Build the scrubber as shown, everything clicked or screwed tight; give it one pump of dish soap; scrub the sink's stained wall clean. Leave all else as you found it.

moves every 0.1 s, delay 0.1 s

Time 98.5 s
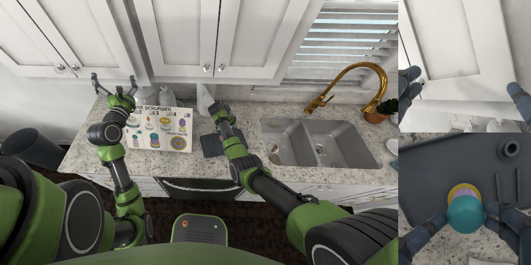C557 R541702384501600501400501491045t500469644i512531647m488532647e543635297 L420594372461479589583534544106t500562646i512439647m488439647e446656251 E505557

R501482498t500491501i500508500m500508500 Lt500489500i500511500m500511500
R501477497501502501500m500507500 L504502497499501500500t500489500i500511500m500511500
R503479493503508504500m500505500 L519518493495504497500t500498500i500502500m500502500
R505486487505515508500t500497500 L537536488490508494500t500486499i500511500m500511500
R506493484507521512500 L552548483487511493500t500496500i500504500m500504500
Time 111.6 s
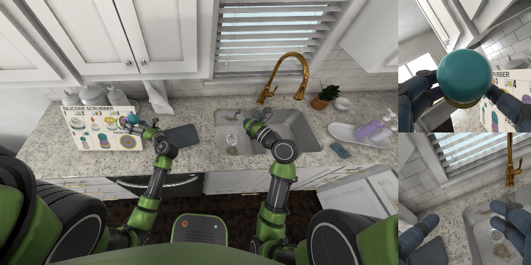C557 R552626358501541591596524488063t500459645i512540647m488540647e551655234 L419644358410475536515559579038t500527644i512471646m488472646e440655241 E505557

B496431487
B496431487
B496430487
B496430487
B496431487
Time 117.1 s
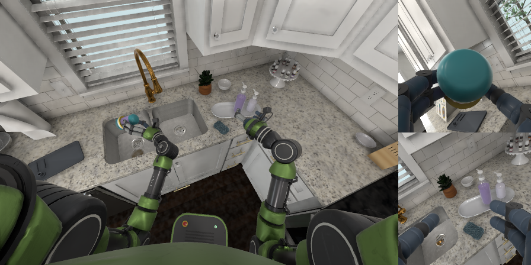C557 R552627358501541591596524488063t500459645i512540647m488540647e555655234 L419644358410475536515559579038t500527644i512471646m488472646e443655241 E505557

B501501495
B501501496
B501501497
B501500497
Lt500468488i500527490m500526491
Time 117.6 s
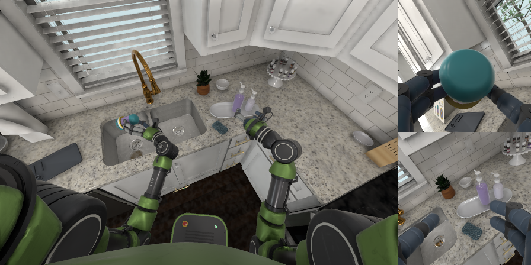C557 R552626358501541591596524488063t500459645i512540647m488540647e555655234 L419644358410475536515559579038t500528645i512473646m488474646e444655241 E505557

hold
hold
B501501498
B501501496
B502501494
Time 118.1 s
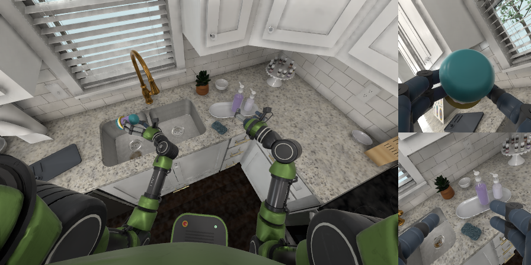C557 R552626358501541591596524488063t500459645i512540647m488540647e555655234 L419643358410475536515559579038t500528645i512473646m488474646e444655241 E505557

B503502492
B504503490
B504503488
B505503486
B505503485
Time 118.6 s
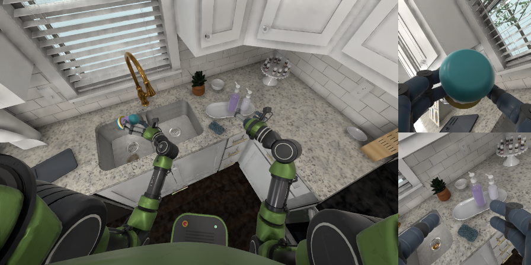C557 R552627358501541591596524488063t500459645i512540647m488540647e555655234 L419644358410475536515559579038t500528645i512473646m488474646e444655241 E505557

B505503484
B505504484
B506504483
B506504483
B505504484
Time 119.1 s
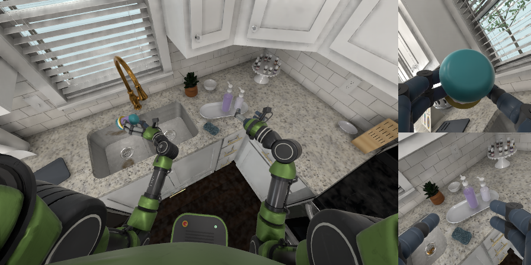C557 R552626358501541591596524488063t500459645i512540647m488540647e555655234 L419644358410475536515559579038t500528645i512473646m488474646e444655241 E505557

B505503485
B505503486
B504503488
B503502489
B503502491
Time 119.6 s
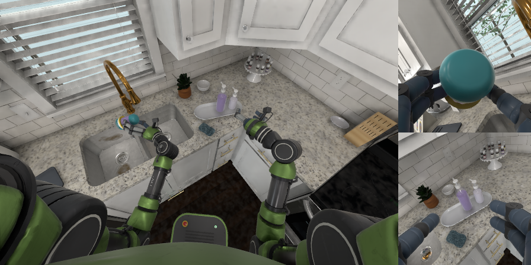C557 R552627358501541591596524488063t500459645i512540647m488540647e555655234 L419644358410475536515559579038t500528645i512473646m488474646e444655241 E505557

B502502494
B501501496
hold
B501500499
B502501497
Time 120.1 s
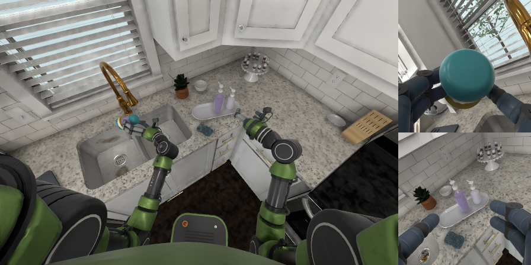C557 R552626358501541591596524488063t500459645i512540647m488540647e555655234 L419644358410475536515559579038t500528645i512473646m488474646e444655241 E505557

B502502494
B503502491
B504502489
B504503488
B504503486
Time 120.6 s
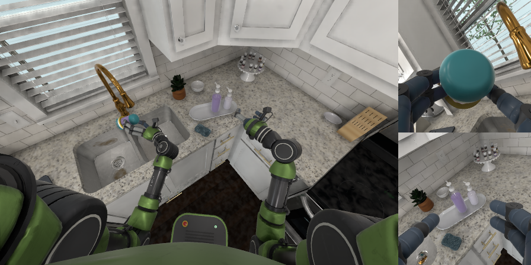C557 R552626358501541591596524488063t500459645i512540647m488540647e555655234 L419644358410475536515559579038t500528645i512473646m488474646e444655241 E505557

B505503485
B506504484
B506504483
B505504483
B505503484
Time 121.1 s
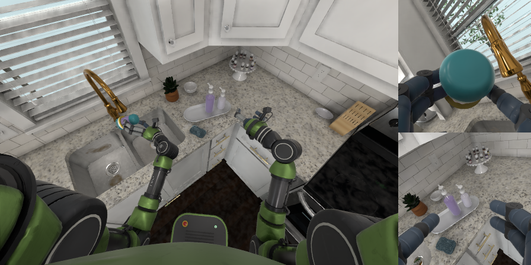C557 R552627358501541591596524488063t500459645i512540647m488540647e555655234 L419644358410475536515559579038t500528645i512473646m488474646e444655241 E505557

B505503485
B505503486
Lt500468487m500525491 B505503487
B504503489
B503502491
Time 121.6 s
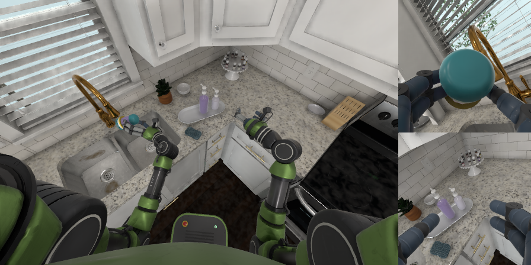C557 R552626358501541591596524488063t500459645i512540647m488540647e555655234 L419644358410475536515559579038t500528645i512473646m488474646e444655241 E505557

B502502493
B501501495
hold
hold
B501500500
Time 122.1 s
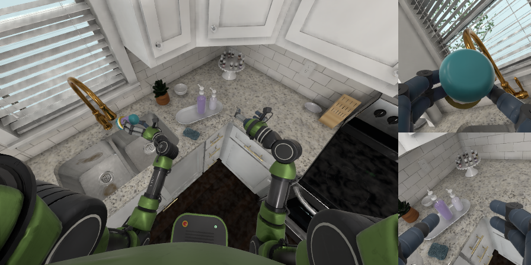C557 R552626358501541591596524488063t500459645i512540647m488540647e555655234 L419644358410475536515559579038t500528645i512473646m488474646e444655241 E505557

B501500498
B501501497
B501501497
B501501497
B501501496
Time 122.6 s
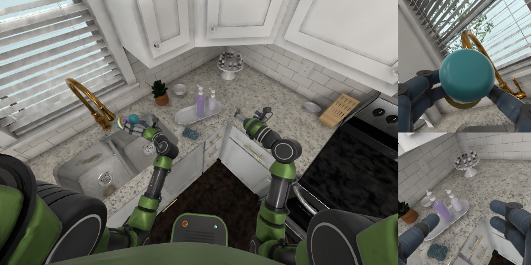C557 R552627358501541591596524488063t500459645i512540647m488540647e555655234 L419644358410475536515559579038t500528645i512473646m488474646e444655241 E505557

B502501495
B502501494
B502501494
B502502494
B502502493
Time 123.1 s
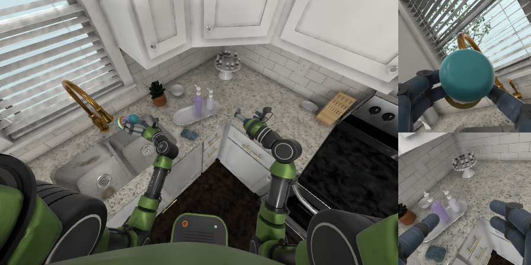C557 R552627358501541591596524488063t500459645i512540647m488540647e555655234 L419644358410475536515559579038t500528645i512473646m488474646e444655241 E505557

B503502492
B503502492
B503502492
B502502492
B503502492
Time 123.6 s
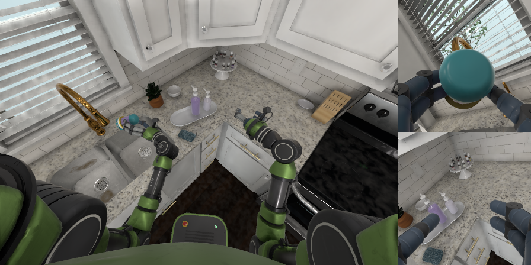C557 R552626358501541591596524488063t500459645i512540647m488540647e555655234 L419644358410475536515559579038t500528645i512473646m488474646e444655241 E505557

B503502491
B503502491
B503502491
B503502492
B503502492
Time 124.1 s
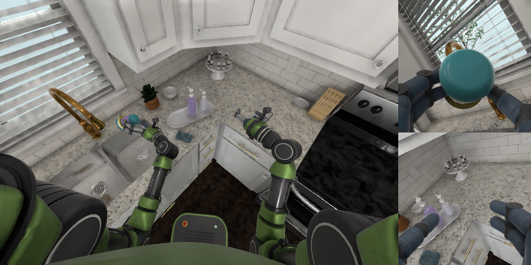C557 R552626358501541591596524488063t500459645i512540647m488540647e555655234 L419644358410475536515559579038t500528645i512473646m488474646e444655241 E505557

B503502491
B503501491
B502501492
B502502493
B503502493
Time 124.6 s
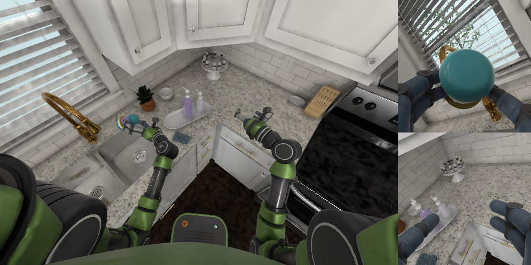C557 R552627358501541591596524488063t500459645i512540647m488540647e555655234 L419644358410475536515559579038t500528645i512473646m488474646e444655241 E505557

B503502493
B502502493
B502501494
B502501494
B501501495
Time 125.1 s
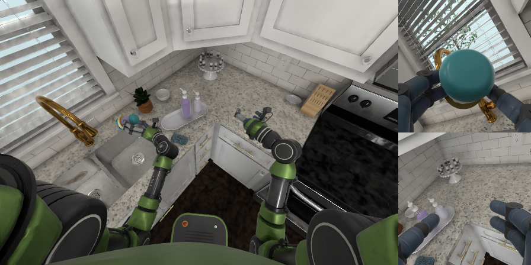C557 R552626358501541591596524488063t500459645i512540647m488540647e555655234 L419644358410475536515559579038t500528645i512473646m488474646e444655241 E505557

B501501496
B501501496
B501501497
B501500498
B501500498
